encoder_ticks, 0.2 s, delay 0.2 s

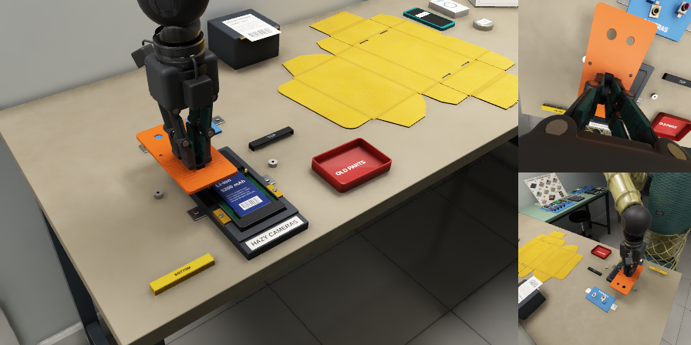R joints 126 4 50 85 -45 -65 50, 766 128 89, -1 -1 -100, 13 -99 1, 13. Torso joints 469. Base. Camera 205 328 536, 67 -37 -64, -48 -88 1
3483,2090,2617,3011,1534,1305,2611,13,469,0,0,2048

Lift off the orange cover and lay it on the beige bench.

3403,2000,2628,2806,1544,1243,2557,7,471,0,0,2048
